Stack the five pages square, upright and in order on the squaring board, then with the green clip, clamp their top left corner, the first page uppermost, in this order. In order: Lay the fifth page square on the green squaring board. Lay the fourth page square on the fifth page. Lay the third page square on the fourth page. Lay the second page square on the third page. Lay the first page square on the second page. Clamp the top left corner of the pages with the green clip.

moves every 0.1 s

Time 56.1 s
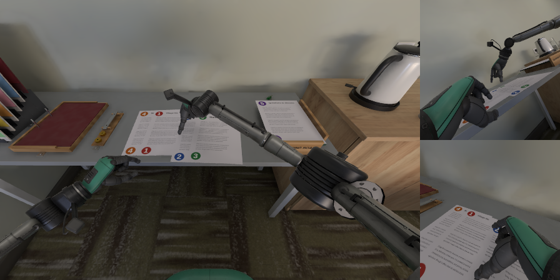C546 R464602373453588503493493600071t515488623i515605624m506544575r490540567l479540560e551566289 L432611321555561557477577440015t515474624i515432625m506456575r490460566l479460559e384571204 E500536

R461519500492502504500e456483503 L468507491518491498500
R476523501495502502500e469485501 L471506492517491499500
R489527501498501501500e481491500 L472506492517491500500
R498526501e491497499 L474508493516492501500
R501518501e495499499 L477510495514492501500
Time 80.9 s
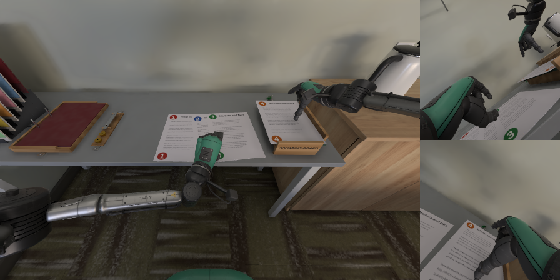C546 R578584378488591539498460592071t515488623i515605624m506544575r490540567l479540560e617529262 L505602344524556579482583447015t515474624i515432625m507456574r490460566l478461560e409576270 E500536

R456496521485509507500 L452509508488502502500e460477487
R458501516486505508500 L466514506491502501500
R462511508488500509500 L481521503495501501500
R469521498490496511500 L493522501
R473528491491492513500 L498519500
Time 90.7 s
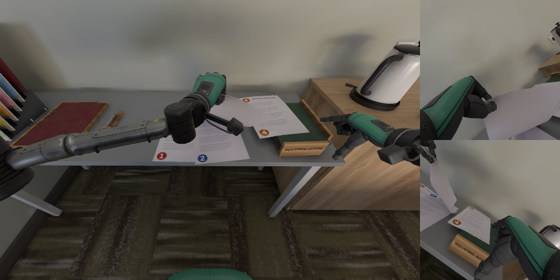C546 R589581330485589543488455589072t515488623i515606624m506544575r490540567l479539560e626537209 L506561357525569568476572435000t516460625i516448626m507455563r490457556l478458551e406551283 E500536

R548504492507501495500 L513453518496502502500e516470516
R538504494506501496500 L512458513497503501500e514474512
R530502496505500496500e498489494 L512458512498503501500e513475510
R520501497503500497500e498498495 L513457512498503501500e515473509
R511501498e499505495 L515453512498504501500e517471509
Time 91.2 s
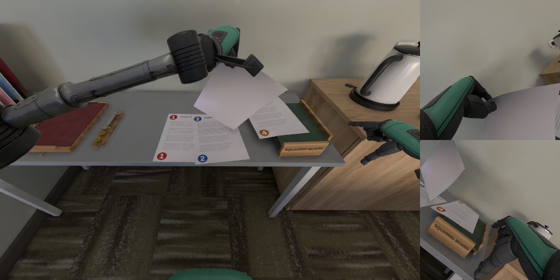C546 R608583328491585552486447584072t515488623i515606624m506544575r490540567l479539560e624533203 L513538365526574562471568432000t516460625i516448626m507455563r490457556l478458551e414537289 E500536

R504499499e499504498 L517449513499504501500e521469508
R501501499500500500500e500502499 L518452513498504501500e525471508
Re500501500 L525460513499504500500e531475508
L533472513500504500500e535482507
L543484512501503499500e541488506
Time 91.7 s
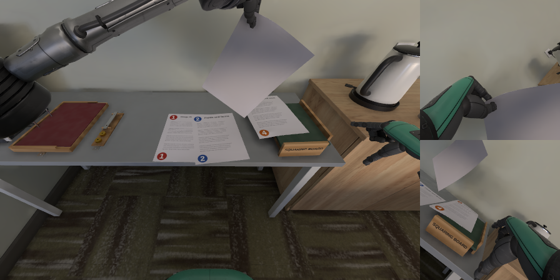C546 R609583328491585552486447584072t515488623i515606624m506544575r490540567l479539560e624534202 L524517372530575558465566433000t516460625i516448626m507455563r490457556l478458551e428523294 E500536

L550492512502503499500
L553498511503504498500
L553500511503504498500
L550502510503504499500e548491494
L547504508502503499500e546483489
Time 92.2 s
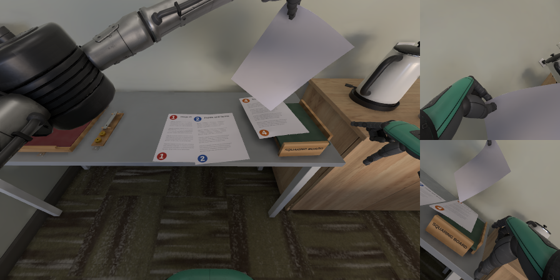C546 R609583328491585552486447584072t515488623i515606624m506544575r490540567l479539560e624534202 L551514378535573558462568438000t516460625i516448626m507455563r490457556l478458551e453520294 E500536

L541506506502502499500e543485487
L537508504502502499500e541490485
L528508503501502499500
L519505502501501499500
L509504502
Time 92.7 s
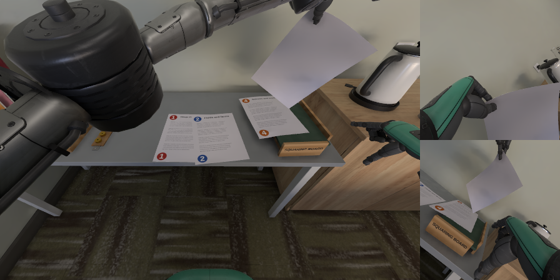C546 R609583328491585552486447584072t515488623i515606624m506544575r490540567l479539560e624534202 L566517381538571559461570440000t516460625i516448626m507455563r490457556l478458551e472516288 E500536

L503502501
hold
hold
hold
hold
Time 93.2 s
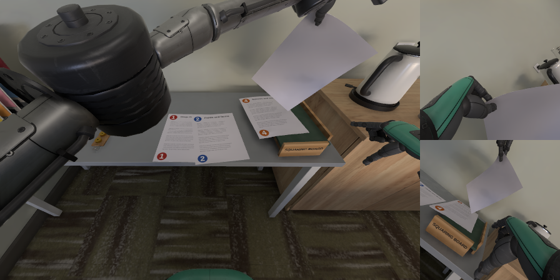C546 R609583328491585552486447584072t515488623i515606624m506544575r490540567l479539560e624534202 L568517381539571559461571441000t516460625i516448626m507455563r490457556l478458551e474516287 E500536

hold
hold
hold
hold
hold
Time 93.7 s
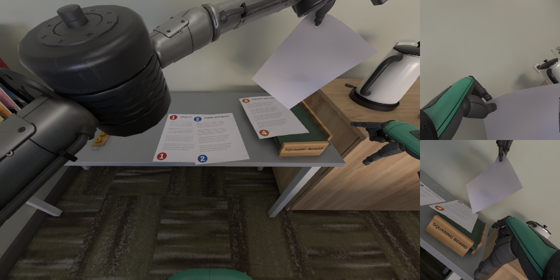C546 R609583328491585552486447584072t515488623i515606624m506544575r490540567l479539560e624534202 L568517381539571559461571441000t516460625i516448626m507455563r490457556l478458551e474516287 E500536

hold
hold
hold
hold
hold
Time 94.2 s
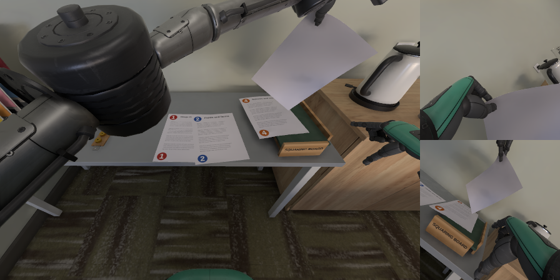C546 R609583328491585552486447584072t515488623i515606624m506544575r490540567l479539560e624534202 L568517381538571559461571441000t516460625i516448626m507455563r490457556l478458551e474516287 E500536

hold
hold
hold
hold
hold
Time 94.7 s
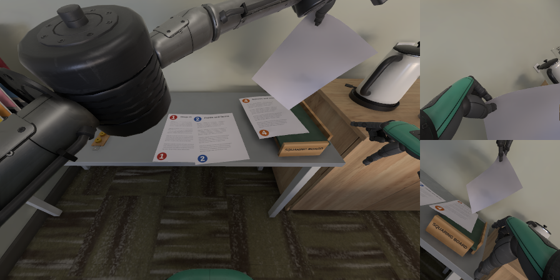C546 R609583328491585552486447584072t515488623i515606624m506544575r490540567l479539560e624534202 L568517381538571559461571441000t516460625i516448626m507455563r490457556l478458551e474516287 E500536

hold
L498505496
L496512491
L492521483500499500500
L489527475500497500500
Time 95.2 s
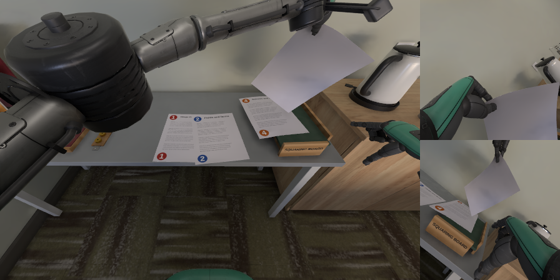C546 R609583328491585552486447584072t515488623i515606624m506544575r490540567l479539560e624534202 L566524376538571560462571441000t516460625i516448626m507455563r490457556l478458551e467518290 E500536

L486529466500494499500e466509512
L484529460500492499500e470509509
L482528457500490500500e476509506
L482528456500490500500e483509504
L482528456500489500500e489510503
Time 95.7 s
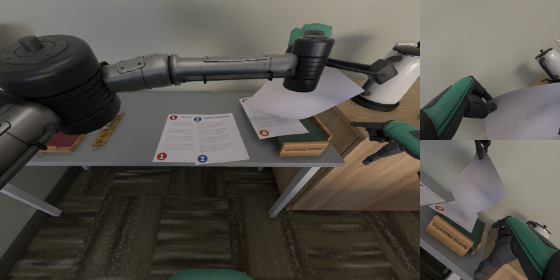C546 R609583328491585552486447584072t515488623i515606624m506544575r490540567l479539560e624534202 L558539356530570565472572436000t516460625i516448626m507455563r490457556l478458551e453523295 E500536

L482530458500489500500e494510502
L484531464501491500500e499510501
L487532474502493500500
L492537491504496499500
L498541507506499498500e504521501
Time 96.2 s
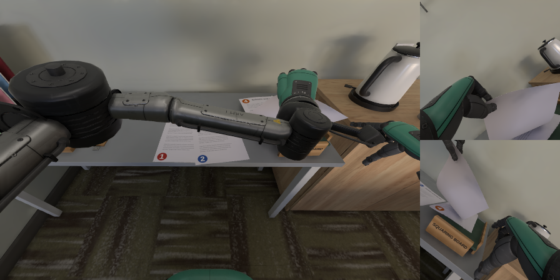C546 R609583328491585552486447584072t515488623i515606624m506544575r490540567l479539560e624534203 L551556344523566572481575437000t516460625i516448626m507455563r490457556l478458551e451530296 E500536

L501543520507501498500e503529500
L502543524508502497500e502539498
R500498501 L502542523509503496500e500548494
R498499502 L503541520510505496500e500552489
R493500510e504498511 L502538516510506496500e499548487
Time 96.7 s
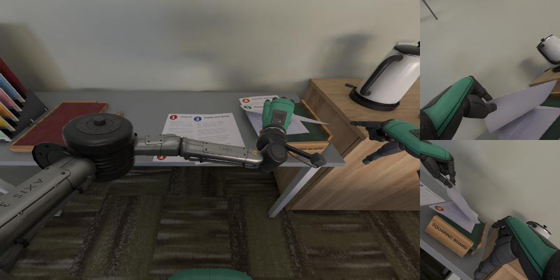C546 R609583329491585552486447584072t515488623i515606624m506544575r490540567l479539560e624534203 L553577355530553580482585451000t516460625i517449626m507455563r490457556l478458551e452550293 E500536

R488501518 L502535512510506495500e500540486
R482502527 L502534509510507495500e504536486
R476500537 L503533507511507495500e508534483
R474499541 L504533505510504496500e515532481
R478499536500501499500 L504530503508500496500t500487496e522527480
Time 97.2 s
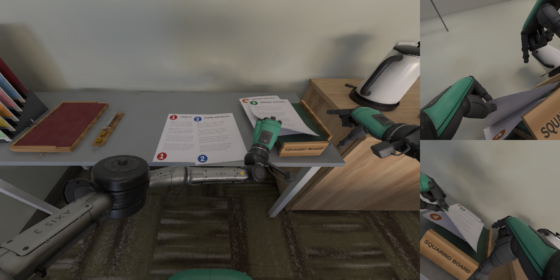C546 R598583345491585552486447584072t515488623i515606624m506544575r490540567l479539560e627539218 L555594358541536584484593468000t516461625i517449625m507455563r490457556l478458551e455569285 E500536

R484499525e502490531 L505525501506497497500e524520480
R492498513 L504517500504497498500e520514484
R496500503 L502510499502498499500e513508489
Le505503495
L500500500500499500500
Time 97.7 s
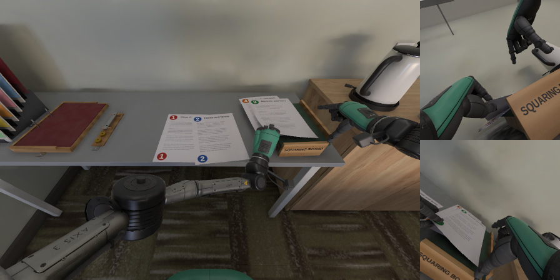C546 R594584350492585552486447584072t515488623i515606624m506544575r490540567l479539560e627537227 L556601359539531587487595472000t516461626i517449625m507455563r490457556l478458551e464576278 E500536

R500500500
hold
hold
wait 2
L499498500
hold
